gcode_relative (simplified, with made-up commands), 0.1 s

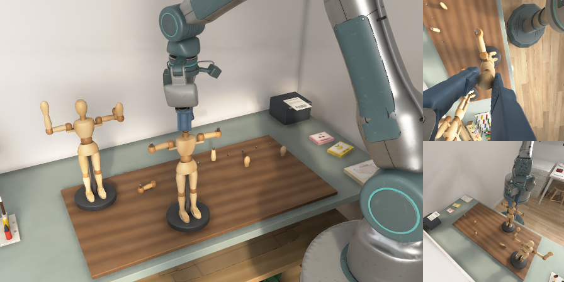R 464 302 314, -1 1 -100, -96 29 1, 29. Camera -488 466 844, 83 -20 -51, -23 -97 0

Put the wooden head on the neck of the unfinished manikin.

G91 G1 X2.2 Y2.4 Z-0.1 A-0.2 B0.0 C-12.4 S23.1
